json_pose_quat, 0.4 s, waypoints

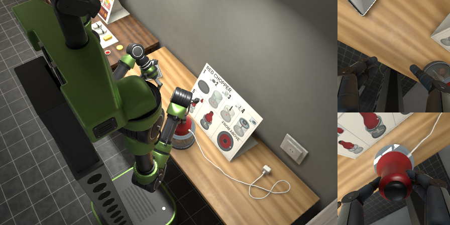R 366 -28 1005, -1 -1 -100, -50 -87 1, 47, tips 0 -31 145, 12 33 146, -12 33 147. L 360 235 972, -1 3 -100, 44 -90 -3, 70, tips 0 44 145, 12 -43 146, -12 -43 146. Base. Camera -108 -711 2217, 30 49 -82, 83 -56 -4
{"right": {"position": [0.366, -0.028, 1.005], "rotation": [0.007, 0.966, -0.260, -0.001], "gripper": 0.047, "thumb": [0.000, -0.031, 0.145], "index": [0.012, 0.033, 0.146], "middle": [-0.012, 0.033, 0.147]}, "left": {"position": [0.360, 0.235, 0.972], "rotation": [0.014, -0.975, -0.224, 0.002], "gripper": 0.070, "thumb": [0.000, 0.044, 0.145], "index": [0.012, -0.043, 0.146], "middle": [-0.012, -0.043, 0.146]}, "base": [0.000, 0.000, 0.000]}

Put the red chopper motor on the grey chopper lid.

{"right": {"position": [0.363, -0.029, 0.985], "rotation": [0.006, 0.966, -0.260, -0.003], "gripper": 0.032, "thumb": [0.000, 0.003, 0.130], "index": [0.012, 0.003, 0.137], "middle": [-0.012, 0.004, 0.137]}, "left": {"position": [0.359, 0.235, 0.973]}}
